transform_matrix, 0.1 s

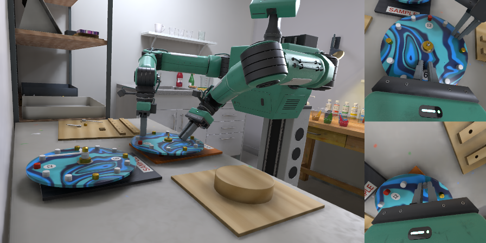R 602 -77 52, 0 0 -100, -46 -89 0, 13. L 479 15 52, 68 0 -73, 0 -100 0, 13. Base. Camera 963 799 292, -51 -84 -19, -86 50 8
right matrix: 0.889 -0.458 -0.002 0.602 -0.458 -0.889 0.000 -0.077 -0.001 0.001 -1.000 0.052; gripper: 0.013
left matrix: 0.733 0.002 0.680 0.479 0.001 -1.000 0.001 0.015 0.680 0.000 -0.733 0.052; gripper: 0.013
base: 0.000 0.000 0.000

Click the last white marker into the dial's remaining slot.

right matrix: 0.889 -0.458 0.000 0.603 -0.458 -0.889 0.000 -0.077 0.000 0.000 -1.000 0.054; gripper: 0.000
left matrix: 0.742 0.002 0.670 0.479 -0.002 -1.000 0.005 0.017 0.670 -0.005 -0.742 0.045
